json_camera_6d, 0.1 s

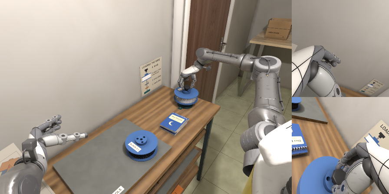R 268 -65 1193, 5 84 53, -100 1 7, 36, tips 14 24 134, 25 75 136, 7 76 135, -11 44 63. L -232 90 553, 53 -24 81, 84 26 -47, 104, tips 9 10 133, 25 -112 135, 7 -113 135, -11 -113 131. Base. Camera 1599, -4 -84 -54
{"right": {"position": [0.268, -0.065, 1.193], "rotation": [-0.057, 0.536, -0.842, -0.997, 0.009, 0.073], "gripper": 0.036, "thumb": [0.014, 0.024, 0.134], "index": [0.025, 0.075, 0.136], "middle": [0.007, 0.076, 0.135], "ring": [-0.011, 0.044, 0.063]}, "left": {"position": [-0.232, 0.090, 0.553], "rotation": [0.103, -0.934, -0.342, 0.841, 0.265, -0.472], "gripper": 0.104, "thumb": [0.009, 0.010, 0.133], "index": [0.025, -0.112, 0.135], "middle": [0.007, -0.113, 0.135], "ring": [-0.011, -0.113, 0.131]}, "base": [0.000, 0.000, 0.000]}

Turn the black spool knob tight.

{"right": {"position": [0.268, -0.065, 1.194], "rotation": [-0.401, 0.509, -0.762, -0.915, -0.183, 0.360], "gripper": 0.021, "thumb": [0.016, 0.051, 0.126], "index": [0.024, 0.061, 0.131], "middle": [0.006, 0.064, 0.131], "ring": [-0.011, 0.045, 0.061]}, "left": {"position": [-0.232, 0.090, 0.553], "rotation": [0.102, -0.934, -0.343, 0.841, 0.265, -0.471], "gripper": 0.104, "thumb": [0.009, 0.010, 0.133], "index": [0.025, -0.112, 0.135], "middle": [0.007, -0.113, 0.135], "ring": [-0.011, -0.113, 0.131]}, "base": [0.000, 0.000, 0.000]}
